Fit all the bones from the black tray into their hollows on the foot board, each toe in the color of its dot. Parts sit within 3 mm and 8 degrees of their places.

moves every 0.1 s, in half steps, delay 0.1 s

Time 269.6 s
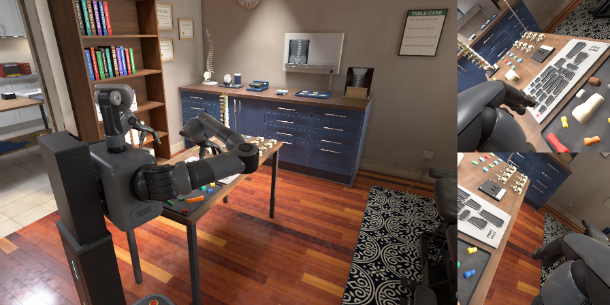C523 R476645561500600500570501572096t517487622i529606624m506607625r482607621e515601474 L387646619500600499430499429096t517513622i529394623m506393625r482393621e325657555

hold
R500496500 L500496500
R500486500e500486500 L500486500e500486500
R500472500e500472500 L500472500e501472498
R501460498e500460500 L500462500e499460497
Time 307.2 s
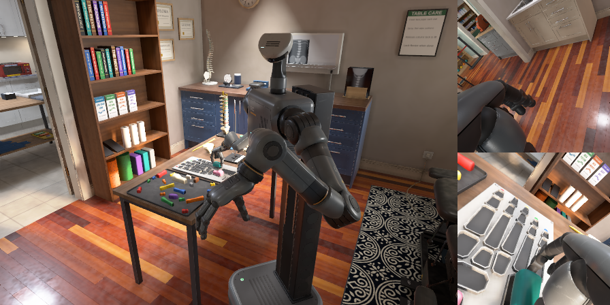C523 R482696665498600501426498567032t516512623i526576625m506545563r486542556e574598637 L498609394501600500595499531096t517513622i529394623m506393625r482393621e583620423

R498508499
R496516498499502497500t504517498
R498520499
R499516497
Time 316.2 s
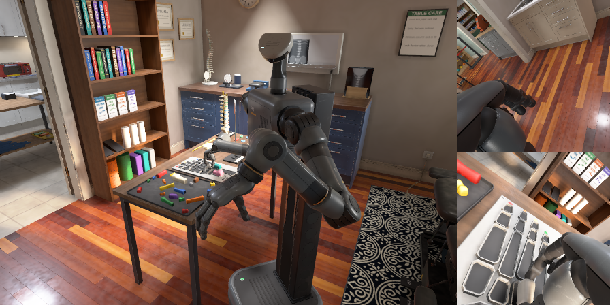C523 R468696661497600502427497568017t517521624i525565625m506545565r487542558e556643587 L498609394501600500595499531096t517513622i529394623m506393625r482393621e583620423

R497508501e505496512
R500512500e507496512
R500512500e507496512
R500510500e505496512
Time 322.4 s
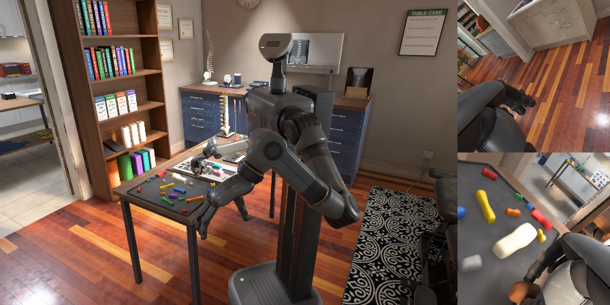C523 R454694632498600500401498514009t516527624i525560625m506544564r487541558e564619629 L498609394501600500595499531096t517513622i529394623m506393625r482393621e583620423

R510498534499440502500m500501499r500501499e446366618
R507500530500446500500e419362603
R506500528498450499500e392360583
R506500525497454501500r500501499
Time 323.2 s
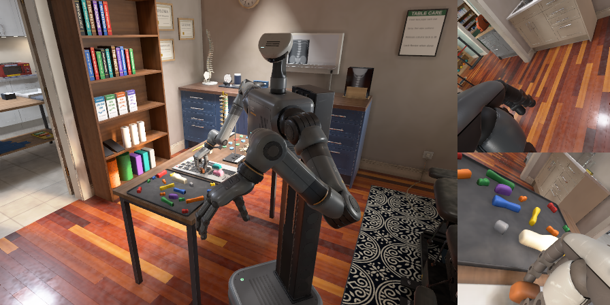C523 R458695643498600498417497445009t516527624i525560625m506545563r486542556e519571654 L498609394501600500595499531096t517513622i529394623m506393625r482393621e583620423

R507508521498464499500
R506510510498480499500
R504504502
hold
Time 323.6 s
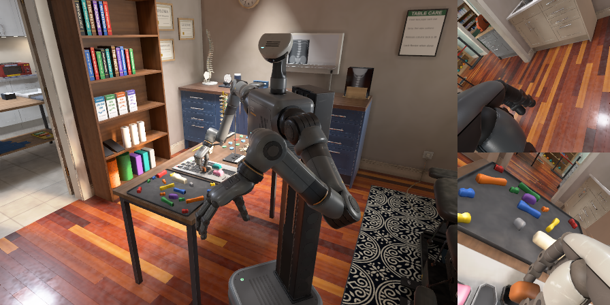C523 R459696647499600496432497427009t516527624i525560625m506545563r486542556e515573654 L498609394501600500595499531096t517513622i529394623m506393625r482393621e582620423

hold
R501508498500504500500
R502516496503506499500t504515497
R500518496
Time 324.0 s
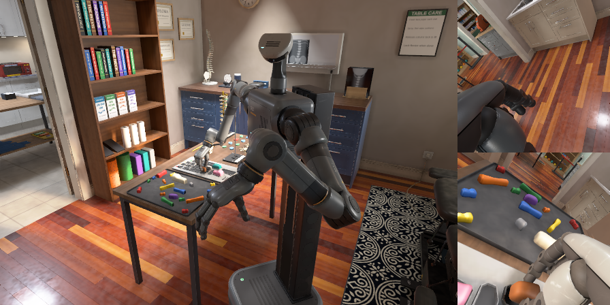C523 R459697647499600497430497428009t516527624i525560625m506545563r486542556e516574654 L498609394501600500595499531096t517513622i529394623m506393625r482393621e582620423

R499514497500502500500
R500508500
hold
hold
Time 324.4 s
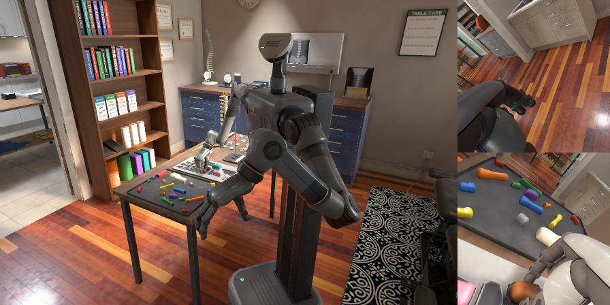C523 R459700647499600497429498429010t516527624i525560625m506545563r486542556e516577654 L498609394501600500595499531096t517513622i529394623m506393625r482393621e582620423

hold
Rt502507499i499493498
R501500498t501500500i500499500
Rt500499500i500501500
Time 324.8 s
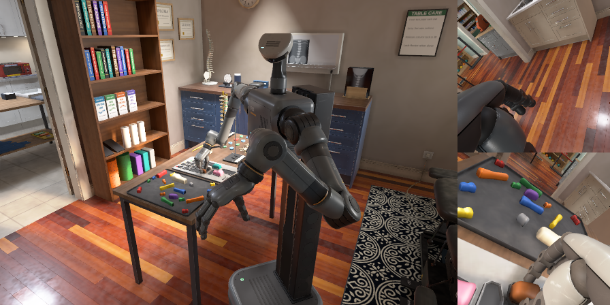C523 R459699647499600497429498429011t516526624i525561626m506545563r486542556e517576654 L498609394501600500595499531096t517513622i529394623m506393625r482393621e582620423

Rt500499500i500502500
Rt500498500i500502500
Rt500497500i500503500
R498494499t501492500i501509500m500499504r500499504
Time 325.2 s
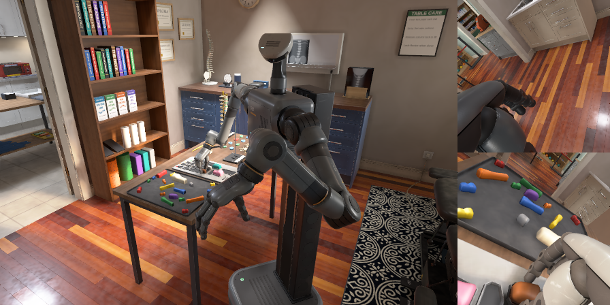C523 R459699646499600497429498429013t515525624i525563626m506545563r486542556e517576654 L498609394501600500595499531096t517513622i529394623m506393625r482393621e582620423

R495484496t502485499i502514499m500500506r500498506
R487474491t501486499i501515499m500500506r500498508
R474470485t501494500m500500506
R451472472m500500505r500500504
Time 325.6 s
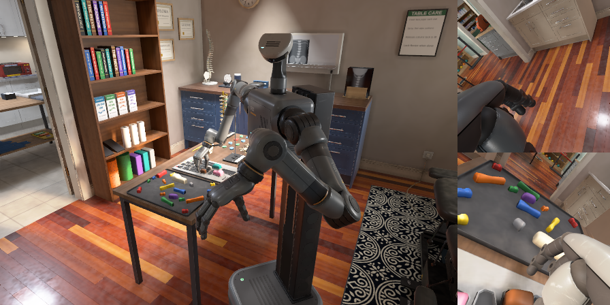C523 R456695645499600497429497429035t517510623i526579625m506544570r487540564e515572653 L498609394501600500595499531096t517513622i529394623m506393625r482393621e582620423

R433476460t500502500m500500504
R413484451m500500503r500500502
R402494445
R407500445
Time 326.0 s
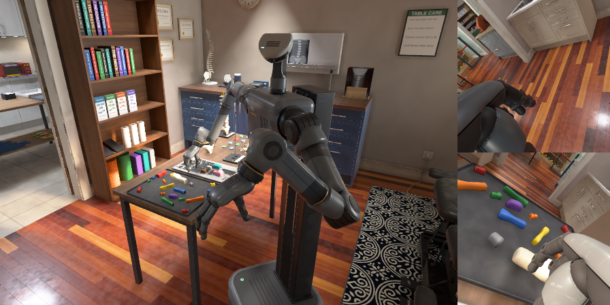C523 R439692634499600497429498429034t517512623i527580625m506544575r487540567e508575652 L498609394501600500595499531096t517513622i529394623m506393625r482393621e582620423

R417504451499502502500
R436512462
R460520473
R479514488500500500500
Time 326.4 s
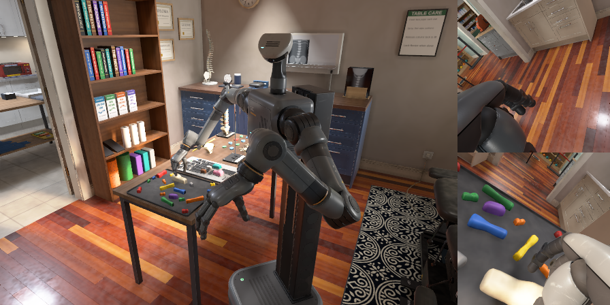C523 R425694626499600497429497430034t517512623i527580625m506544575r487540567e501584649 L498609394501600500595499531096t517513622i529394623m506393625r482393621e582620423

R495504497
hold
hold
hold
